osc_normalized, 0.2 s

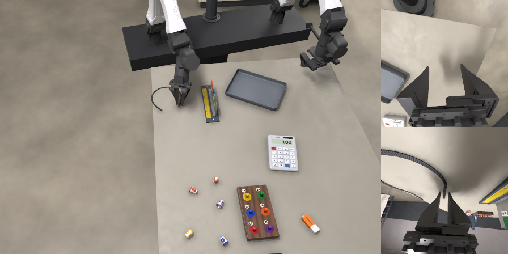R 437 -280 14, 56 -29 -78, 45 89 -1, 18. L 399 301 60, -3 3 -100, -6 100 3, 75. Camera 1377 -497 1075, -60 17 -78, 26 96 0

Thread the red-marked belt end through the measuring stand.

[0.005, 0.013, 0.000, -0.001, -0.004, 0.006, 1.00, 0.000, 0.000, 0.000, 0.000, 0.000, 0.000, -1.00]
